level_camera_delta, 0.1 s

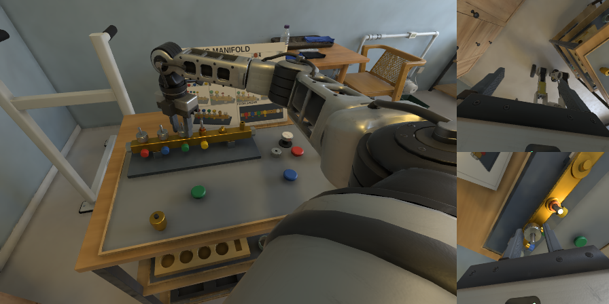R -141 362 481, 0 100 0, 87 0 -50, 40. L -425 197 -60, 0 100 0, 69 0 73, 110. Base. Head -47 43. Camera 1270, 0 69 73, 100 0 0

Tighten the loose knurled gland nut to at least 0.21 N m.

R500500500500441500500 L500500500
